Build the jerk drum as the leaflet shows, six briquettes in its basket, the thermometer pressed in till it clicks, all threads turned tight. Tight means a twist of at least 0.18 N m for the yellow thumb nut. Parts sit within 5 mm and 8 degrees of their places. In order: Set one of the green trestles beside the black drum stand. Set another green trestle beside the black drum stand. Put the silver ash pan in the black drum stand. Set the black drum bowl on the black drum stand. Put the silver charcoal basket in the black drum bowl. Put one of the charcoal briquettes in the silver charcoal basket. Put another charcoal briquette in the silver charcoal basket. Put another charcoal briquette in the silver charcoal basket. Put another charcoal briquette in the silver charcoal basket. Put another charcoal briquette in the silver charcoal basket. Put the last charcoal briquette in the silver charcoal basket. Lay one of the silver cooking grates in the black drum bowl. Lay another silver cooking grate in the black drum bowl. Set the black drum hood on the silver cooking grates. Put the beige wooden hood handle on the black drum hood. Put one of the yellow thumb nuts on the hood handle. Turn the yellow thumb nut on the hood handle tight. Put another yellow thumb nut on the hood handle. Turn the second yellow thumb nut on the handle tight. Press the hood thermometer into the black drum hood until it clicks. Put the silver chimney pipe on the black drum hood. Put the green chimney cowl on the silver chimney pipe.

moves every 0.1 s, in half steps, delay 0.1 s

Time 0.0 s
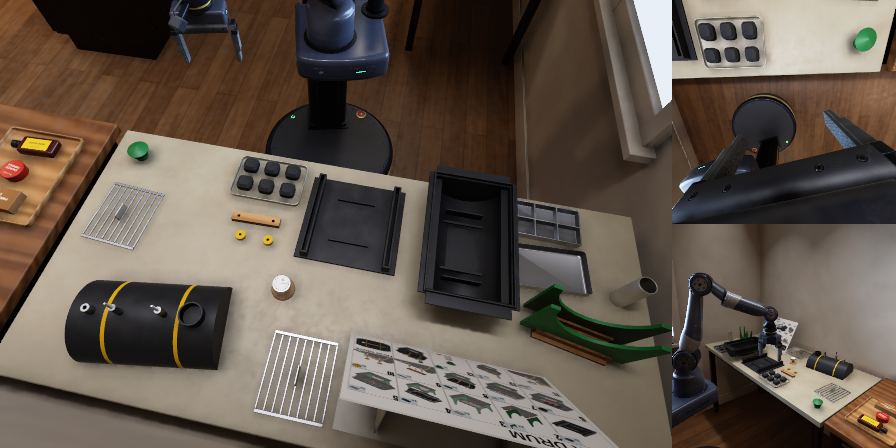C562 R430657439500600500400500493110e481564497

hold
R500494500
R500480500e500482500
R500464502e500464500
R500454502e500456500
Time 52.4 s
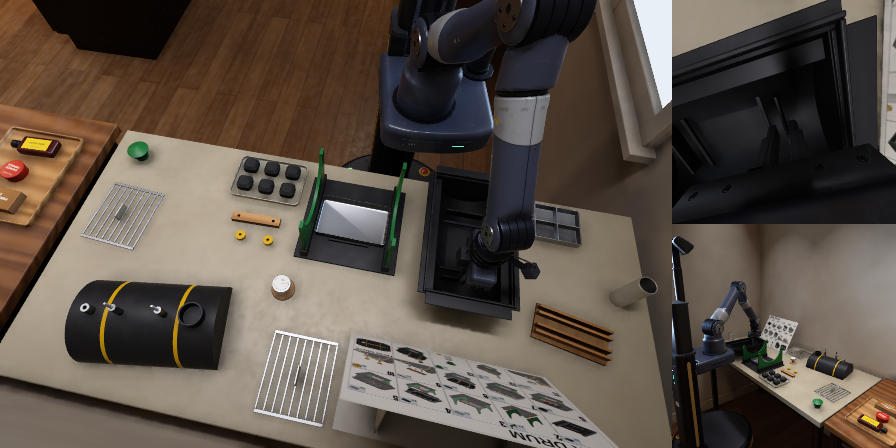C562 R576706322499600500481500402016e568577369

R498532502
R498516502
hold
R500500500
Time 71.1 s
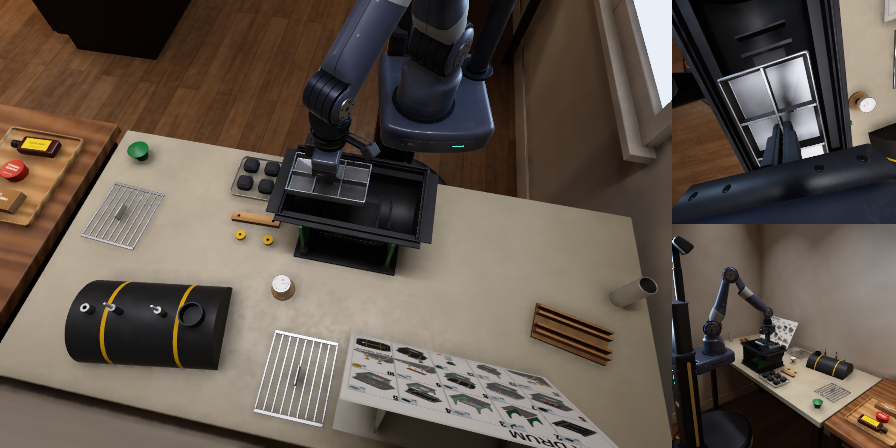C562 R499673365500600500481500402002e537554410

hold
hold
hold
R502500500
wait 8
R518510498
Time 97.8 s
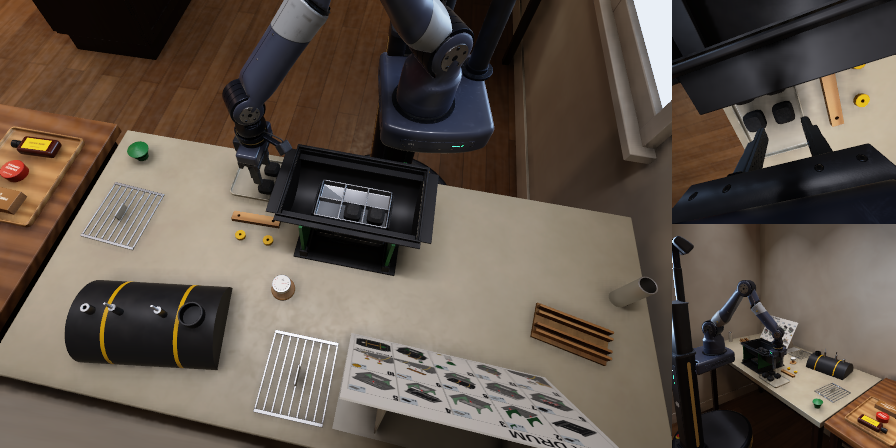C562 R456698387500600500479499402049e503572409

R502544500
R502546500500498500500
R502544500
R500538500
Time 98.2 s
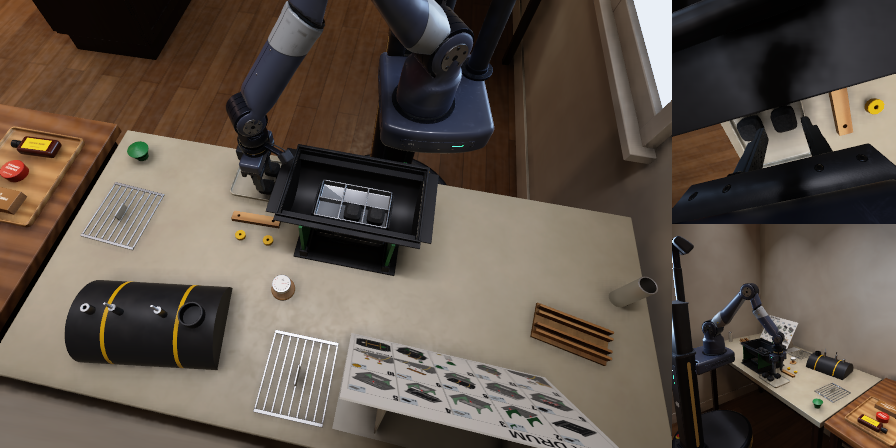C562 R456707387500600501481501402049e498578407

R500524500
R500512500
hold
hold
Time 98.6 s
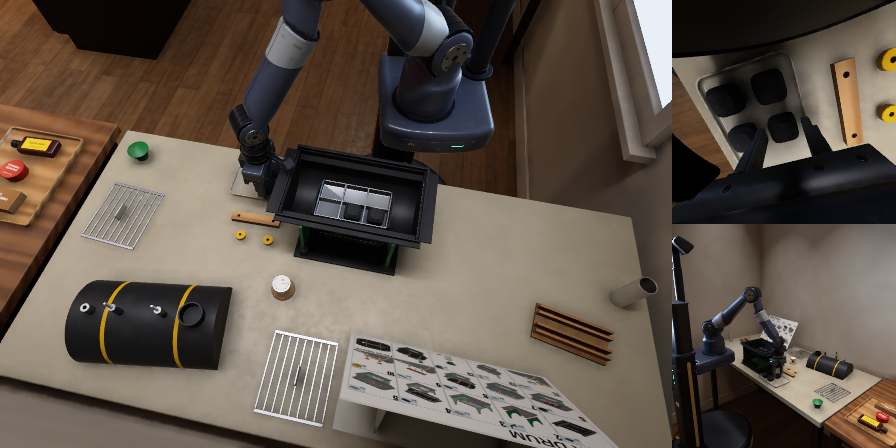C562 R456713386500600501481501402049e495582405

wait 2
R502498502500500500460
R502498502500500500460
R500500500500500500460
R500500500500500500462
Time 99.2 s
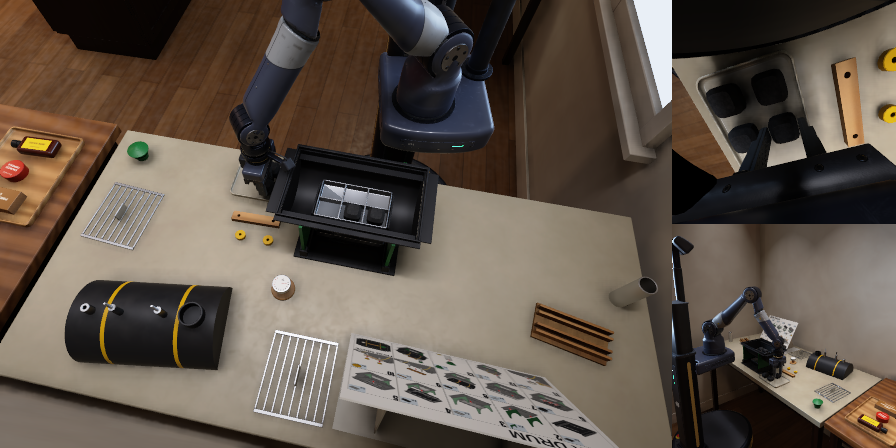C562 R456713387500600501481501402038e495582405

R502496500
R502476500500504500500
R500452500500512500500
R500430502500522500500
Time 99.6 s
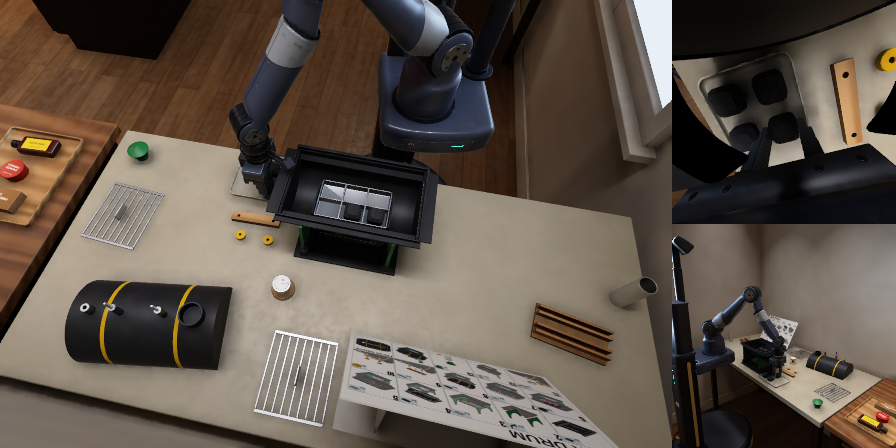C562 R456711386500600501480501402037e496580406

R502416502500530500500
R504410498500534500500
R505412495500536500500
R511418493500536500500
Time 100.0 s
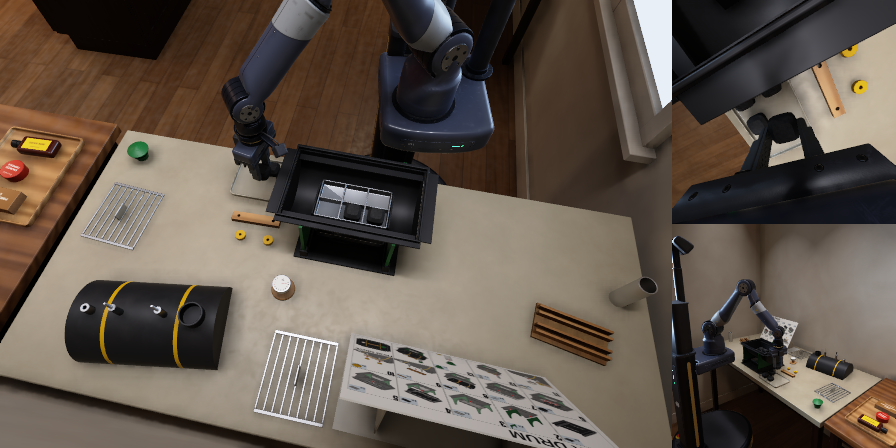C562 R457694386500600500460500408037e505570410

R517422490500536498500
R522432485500536498500
R526440481500536500500
R532446478500536500500
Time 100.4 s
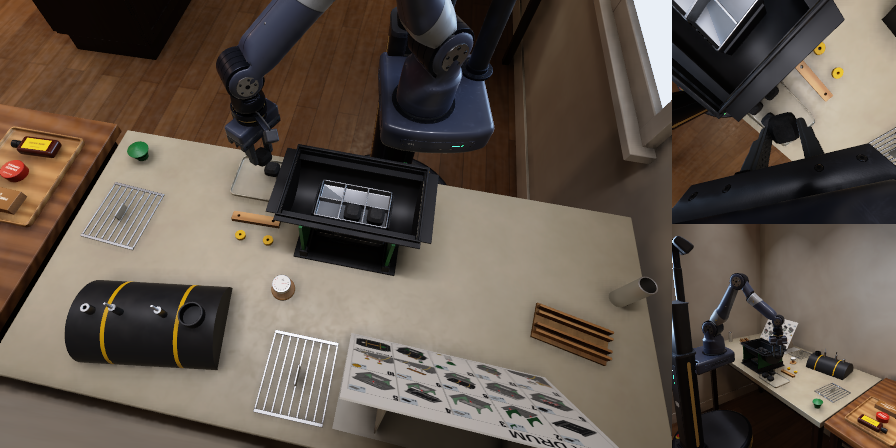C562 R460677384500600500436500423037e516562413

R535452477500536500500
R539458475500536500500
R543462473500536500500
R545470470500536500500
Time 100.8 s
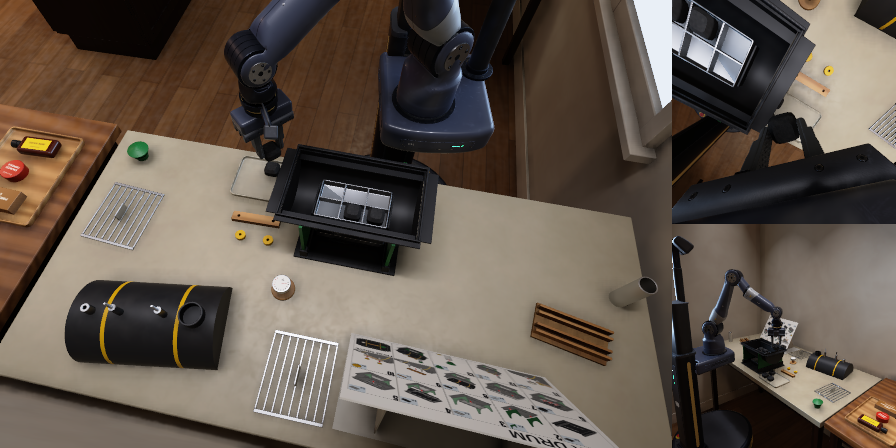C562 R467666379500600500417500444037e525557415

R549480470500536498500
R554490465500536498500
R558500463498536500500
R564514460498538500500
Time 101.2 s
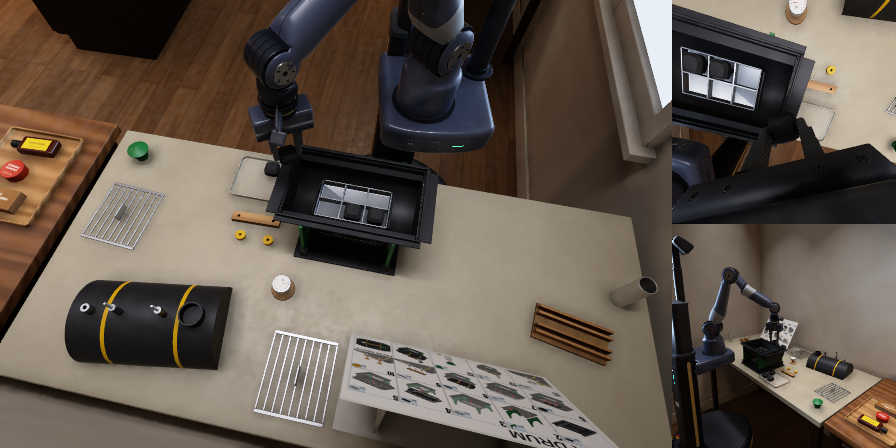C562 R478662372500600500405500468037e532555415

R566528460500536500500
R564538460500536500500
R558544465500538500500
R543544474500536498500
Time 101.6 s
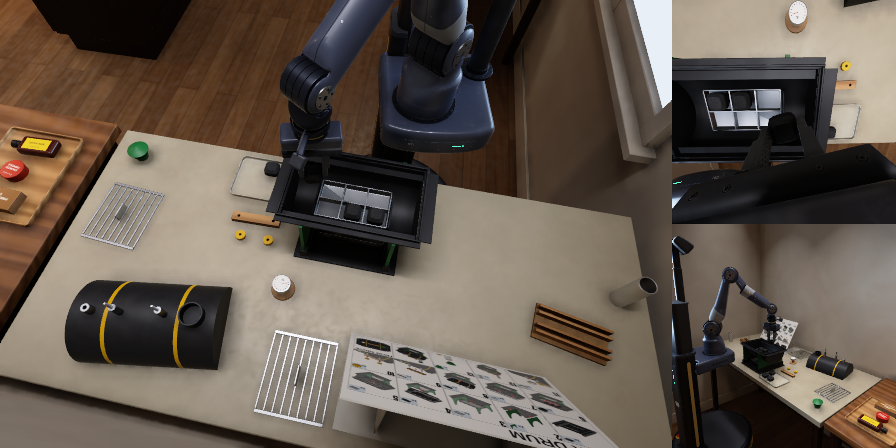C562 R492667363499600500400499496037e536555411

R526542485498534498500
R513550492498522500500
R504552498500508500500
R500536500
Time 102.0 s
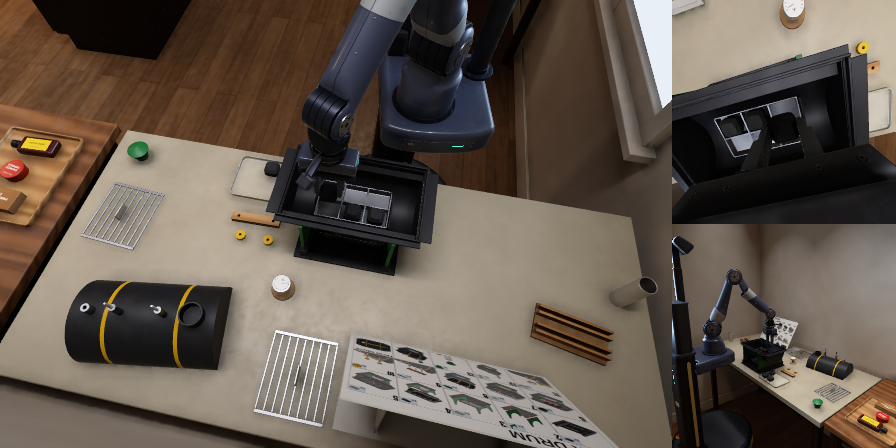C562 R499678359500600500402500519037e534557404

R498516502
R500504502
hold
hold
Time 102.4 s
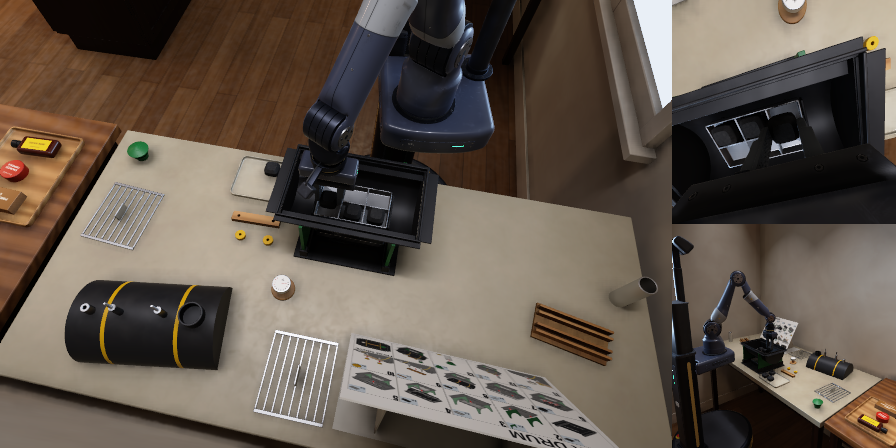C562 R499683359500600500402500520037e532559401

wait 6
R498516500500502500500
R498530500
R498534502
R500530502
